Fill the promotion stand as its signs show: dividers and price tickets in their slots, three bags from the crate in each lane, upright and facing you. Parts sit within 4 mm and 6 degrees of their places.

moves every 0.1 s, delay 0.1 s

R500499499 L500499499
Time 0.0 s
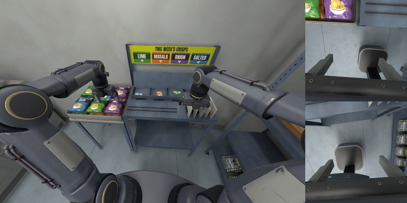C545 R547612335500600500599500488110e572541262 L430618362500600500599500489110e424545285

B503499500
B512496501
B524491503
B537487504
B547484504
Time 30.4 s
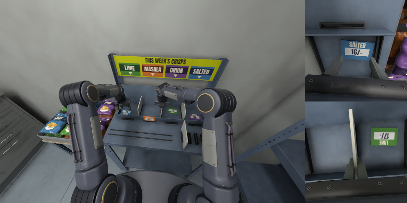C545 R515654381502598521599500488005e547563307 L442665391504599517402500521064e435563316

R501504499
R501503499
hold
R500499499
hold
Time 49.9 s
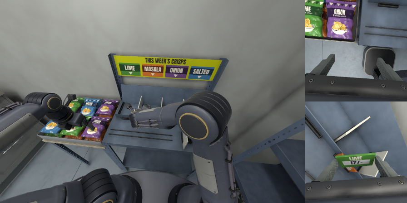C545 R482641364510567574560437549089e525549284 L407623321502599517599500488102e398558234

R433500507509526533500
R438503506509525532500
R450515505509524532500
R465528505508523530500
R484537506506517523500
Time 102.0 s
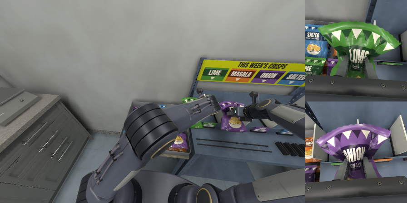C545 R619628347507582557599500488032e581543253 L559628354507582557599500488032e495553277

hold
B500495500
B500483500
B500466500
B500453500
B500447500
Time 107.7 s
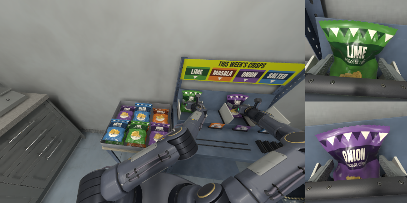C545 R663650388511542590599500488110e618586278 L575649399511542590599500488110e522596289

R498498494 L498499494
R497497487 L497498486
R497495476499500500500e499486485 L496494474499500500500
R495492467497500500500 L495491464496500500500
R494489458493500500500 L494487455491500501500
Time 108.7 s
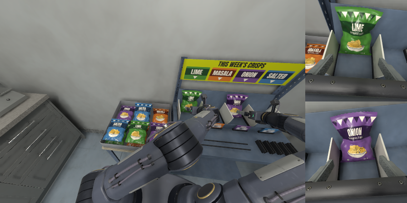C545 R658638357509566575599500488110e606562266 L571637364509569572599499488110e512568276

R476478461478501502500 L464487467477500503500
R461490474481501502500 L449502480480500503500
R446502488485500502500 L436514491482499502500
R438509496488500502500 L432519495483499502500
R433513499489501501500 L429522496483500502500
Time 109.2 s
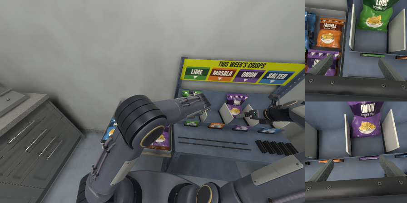C545 R640632343506587549599500488110e589548262 L547636352505591542599500488110e490551282

R433513499489501501500 L431521496484500502500
R433514499489500501500 L430521496484500502500
R434514499490500502500 L431521496484500502500
R433514499490501502500 L430521496484499502500
R433513499489501502500 L430520496484499502500
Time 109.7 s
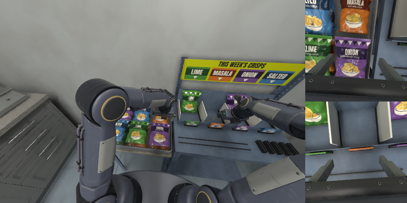C545 R605640343504595532599500486110e580544261 L511647351502599514599500488110e467546293

R434513500489501502500 L431520496484500502500
R433513499490501502500 L431521496484500502500
R432513499490501502500 L436523496485500502500
R432513499490500502500 L446523496488500502500
R432514499489500502500 L462522497492500501500
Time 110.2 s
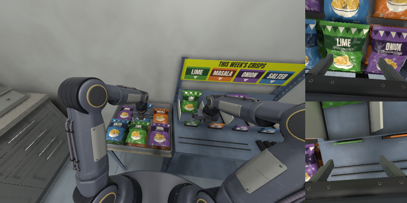C545 R571647343502599514599500485110e573543270 L477658349499599487599500488110e451549302

R435513499490501501500 L480518498496500501500
R434513499490501502500 L492511499
R433513499490501502500 L498504499
R433513499489500502500 L500500499500500500500
R435513499490500502500
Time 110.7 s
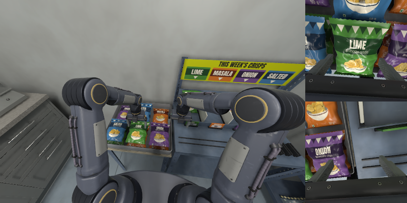C545 R537654343499600495599500483110e559547286 L470665349498598481599500488110e448553308

R441515499491500502500
R452517499493501501500
R468519499495501501500
R482517499
R494510499499500501500
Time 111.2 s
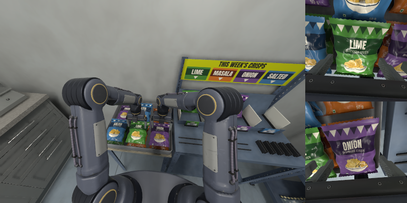C545 R512663343497598481598499483110e544556300 L470665348498598481599500488110e449553308

hold
hold
hold
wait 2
R501499500 L501499500
R502499500
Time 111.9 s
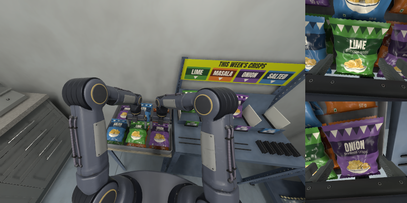C545 R511665344497598481598500483110e543558302 L470665349498598481599500488110e449553308

hold
L501500499
hold
hold
R500507499500498500500 L500507499
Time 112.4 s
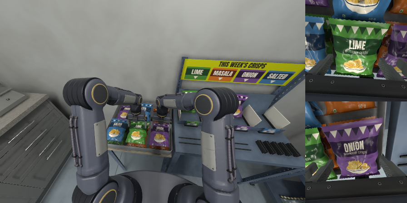C545 R511665344497598481598500483110e543558302 L470665349498598481599500488110e449553308

R500516500500496500500 L500516499
R500526500500496500500 L500526499
R500531500501497500500 L500530499
R501531499 L500531499
R501528499 L500528499
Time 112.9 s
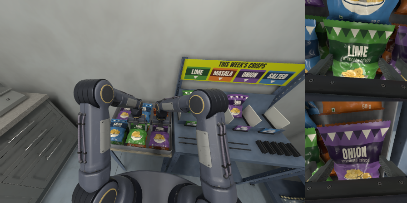C545 R511676344498598481599500488110e541563306 L470676349498598481599500488110e451558313

R500522499 L501522499
R500516499500500500490 L501515499500500500490
R501508498500500500490 L500508499500500500490
R501503498500500500490 L500503499500500500490
hold
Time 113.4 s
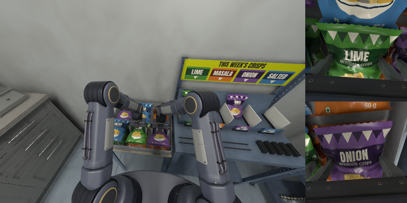C545 R511685344498598481599500488109e539568311 L470685349498598481599500488108e453563319

R500501499500500500490 L500501498500500500490
R500501499500500500490 L500501498500500500490
R500501498500500500490 L500501499500500500490
R500501498500500500490 L500501499501500500490
R501500498500500500490 L500500499501500500490
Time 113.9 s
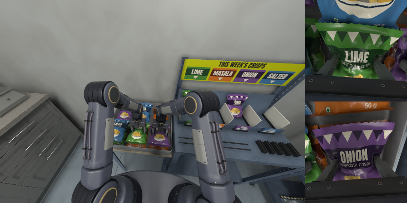C545 R511685344498598481599500488081e539568311 L470685349498598481599500488081e453563319

R501500498499500500490 L499500498500500500490
R501501498499501500490 L499501498500500500490
R500501499500501500490 L500501499500500500490
R500500499500500500490 L500500499500500500490
R500500498500500500490 L500500498500500500490
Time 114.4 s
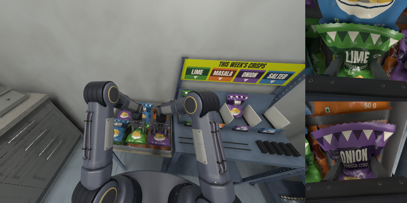C545 R511685344498598481599500488062e539568311 L470685349498598481599500488059e453563318

R500501498500500500490 L500501498500499500490
R501501498500500500490 L500501499500499500490
R501501499500500500490 L500501499500500500490
R501501499500500500490 L500501498500500501490
R500501498500500500490 L500501498500500501490
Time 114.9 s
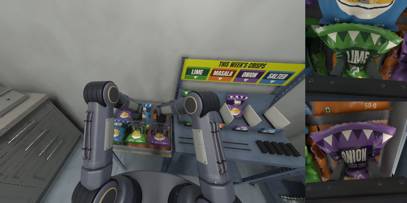C545 R511685344498598481599500488043e540568311 L470685349498598481599499488043e453563319

R500501498500500500490 L500501498500500500490
R500500498500501500490 L499501499500500500490
R500500498500501500490
hold
R501497498
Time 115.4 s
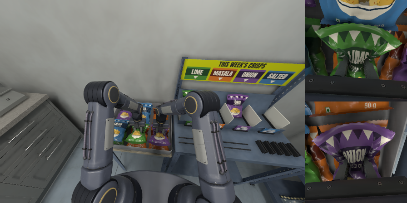C545 R511684344497598481599500488032e540568311 L470685349498598481599500488033e453563318

R501491498 L500500498
R500480498 L500497498
R500469499500500500507 L500491498
R500456499 L500479498
R501449499 L500467498
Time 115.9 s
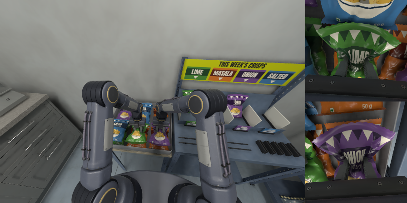C545 R511675344497598481599500488031e541564307 L470682349498598481599500488033e453562317

R508446498 L501455499
R517445499 L504448499
R528447498 L515451500503500499500
R538448498 L528459501506500499500
R547452497500500499500 L545468501510500499500
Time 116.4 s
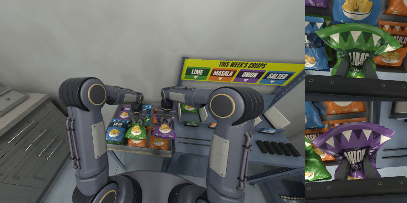C545 R520647344497598482599501488032e550552294 L474659349499599485599499488032e449551305

R552460497501500499500 L559475502513500499500
R559472498504500499500 L568479502515500498500
R563485498507500499500 L569481502516500498500
R568494498509500499500 L571480503517500498500
R568498498509500499500 L569480502516500498500
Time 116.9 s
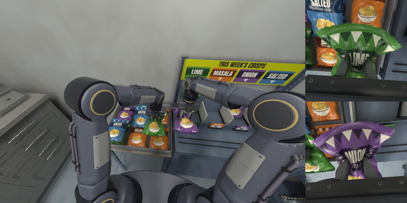C545 R549632343498599489599501488031e564545279 L506647350501600509599500488032e460546296

R570500499509500498500 L569479503516500498500
R568500499509500498500 L568479503516500498500
R570499498510500498500 L570479503516501498500
R568499498510500499500 L568479502516501498500
R568499499510500499500 L567479502516500497500
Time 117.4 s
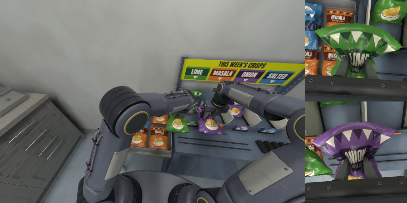C545 R585632342500600506599500488031e575543268 L542637352504593536599501488032e481549287

R570499499510500498500 L565479502516500497500
R569498499510500498500 L553483502513500498500
R567498499510500498500 L538487501510500499500
R568497499511500498500 L519492501
R567496500513500498500 L505497499
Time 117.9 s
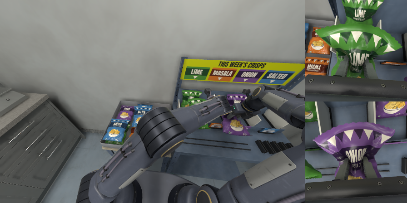C545 R618632342502598521599501488031e582545265 L569628353506583556599500488032e501558280

R567494501518500498500
R565492501522500497500
R555491500521500497500 L499499499
R539492501516500497500
R521494501510500498500
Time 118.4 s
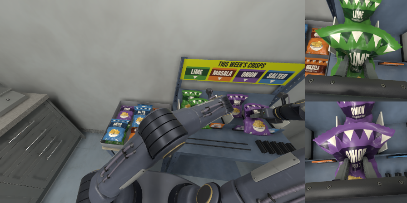C545 R654629342506585552599500488031e592551265 L570628353507582557599500488032e502559279

hold
hold
hold
hold
hold
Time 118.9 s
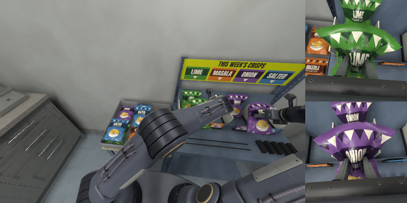C545 R658628342507582557599500488031e595552264 L570628353507582557599500488032e502559279

R497499500 L498499499
R496499500
hold
L498499499
hold
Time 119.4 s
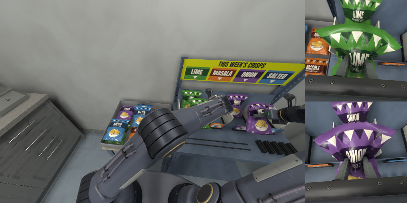C545 R657628342507582557599500488031e595552264 L570628353507582557599500488032e502559279

hold
hold
hold
R500498510506500500500 L500486506507500499500
R501497523514500499500 L501474516514500498500
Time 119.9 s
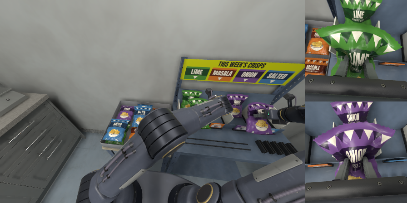C545 R657628343507581558599500488031e595552264 L570628353507582557599500488032e502559279

R503497537522500497500 L503472530522500497500
R504495546527500497500 L503479544527500497500
R505496549529500497500e527524503 L504498551529500497500
R505497548529500496500 L505516553529500497500
R504506537524501497500 L504531543524500498500
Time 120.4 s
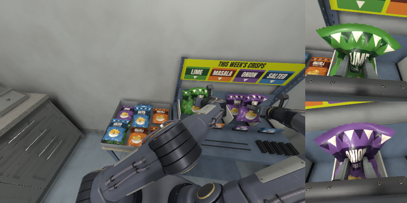C545 R660627364509551586599500489031e603559264 L572620373510551586599500489032e509564273

R503516525518501498500 L503537529518501498500
R501528513510501499500 L501540515510501498500
R500535505504500499500 L499541506
R499534505 L499536505501500500500
R499526509 L500527508
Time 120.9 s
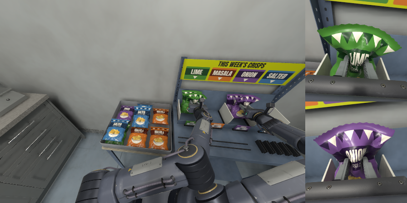C545 R661640374511531594599500488031e617576265 L574640385511531594599500488032e525589270

R499517510 L500518510
R499511509 L499513510
R499508506 L499510506
R499508502501500500500 L498508501
R498504494505500500500 L498504494503500499500
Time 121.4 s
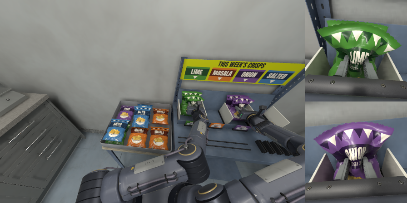C545 R661648379511531595599500488031e621584269 L574648389511531594599500488032e528598274

R498500489509500499500 L497501489506500499500e507513484
R498498491507500499500 L498499491505500500500e503505491
R499498496 Le499497501
R498498499501500500540 L498499499501500500540e498494508
R498499496503500500540 L498500496502500499540e499497501
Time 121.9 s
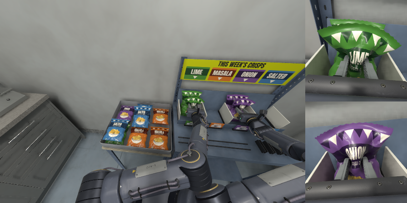C545 R661649376511522597599500488031e624588265 L574649386512525596599500488032e529600270

R498498492506500499540 L498498492504500499540e502503493
R499497491505500499540 L498498491504500500540
R498497492503500500540 L498499492502500500540
R497497496501500500540 L498499495500500500540
R498499498500500500539 L499499497500500500540
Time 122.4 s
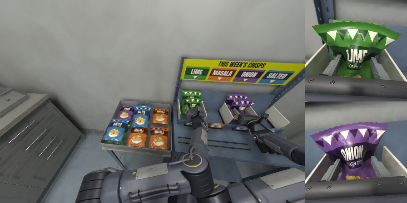C545 R660648373512516598599500488071e625589261 L573649383512521597599500488072e529601267

L499499499500500500538
L499499499
hold
hold
R499498499 L499499499
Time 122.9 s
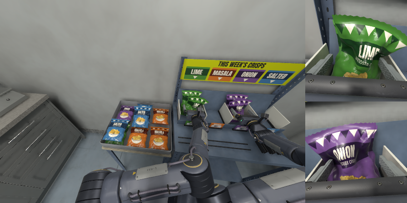C545 R661648373512516598599500488110e625589261 L573649383512521597599500488110e529601266

hold
hold
hold
hold
hold
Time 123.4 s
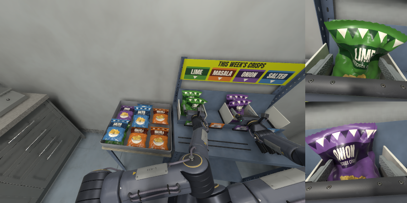C545 R661648373512516598599500488110e625589261 L573649383512521597599500488110e529601266

R499498499
hold
hold
hold
R498498493 L498498494
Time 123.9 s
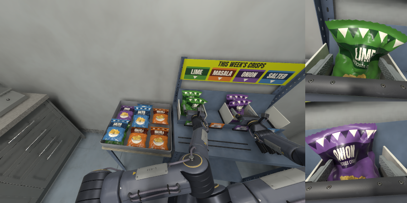C545 R661648373512516598599500488110e625589261 L573649383512521597599500488110e530601266

R497497486 L497497487e499493492
R496495476499500500500 L496495476499500500500e497484486
R495493468497500500500 L495494467497500500500e495477482
R495490460492500501500 L495490459492500500500e489464480
R494487459487500501500 L494487458487499501500e480450489
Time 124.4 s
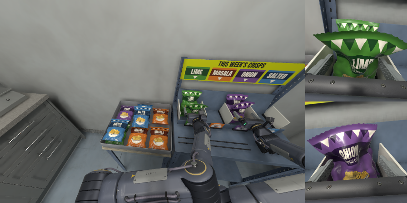C545 R659647362512519597599500488110e623584256 L572647372512524596599500488110e528595260

R494483466481499502500 L494483466480499502500
R495481475476499503500 L495479475475500503500
R497478483473500503500e458456519 L496475482473500503500
R497475486472500503500e458463524 L497472485472500503500
R495474486471500503500 L492474487472500503500
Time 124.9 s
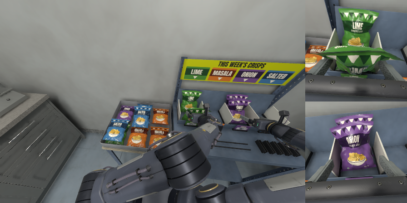C545 R657638348509555583599500489110e607561255 L570637357509559580599500488110e512566268

R491478486472500503500 L484478488473500503500
R479487488475501502500 L468488490477500502500
R463499492480500501500 L453500494482500501500
R446508495485499501500 L439509497485500501500
R436515498488499501500 L433513499487500501500
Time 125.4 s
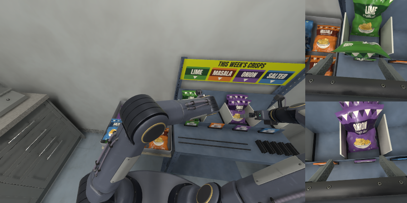C545 R646631343506585553599500489110e592550262 L556632353507586551599500488110e491553285

R432519499489499501500 L430515500488500502500
R433519500489499501500 L432515500489500502500
R432520499489499501500 L430516499489499502500
R431519499490499501500 L430515499489499501500
R433519499490499501500 L432514499489500501500
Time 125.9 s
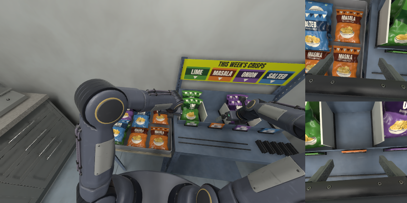C545 R612641343504593536600499491110e583545261 L521640353504595532599500488110e467545291

R431519499489499501500 L431515499488500501500
R433518499489499501500 L431515499489500502500
R433518499490499501500 L431515499489500502500
R433519499490499501500 L431514499489500502500
R432519499490499501500 L431514499489500502500
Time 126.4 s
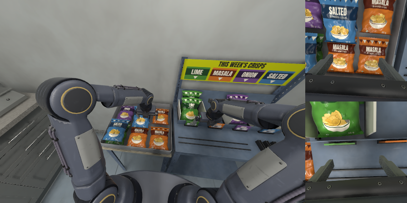C545 R578652343502598518600499493110e576544270 L485648353502599513599500488110e447545294

R433518499490499501500 L433514499489500501500
R434518499490499501500 L433514499489500501500
R433519499489499501500 L431514499489500502500
R435518499490499501500 L434514499489500502500
R435517499490499501500 L440516499490500502500
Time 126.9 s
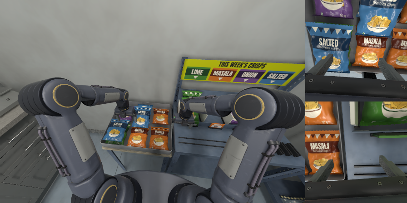C545 R543662343501600499600499495110e562549288 L450655354500600493599500488110e434548298

R435517499490499501500 L447518499492500501500
R440520499491499502500 L464519499494500501500
R448522499492499502500 L480517499
R466521499495499501500 L494511499499500501500
R482518499497500501500
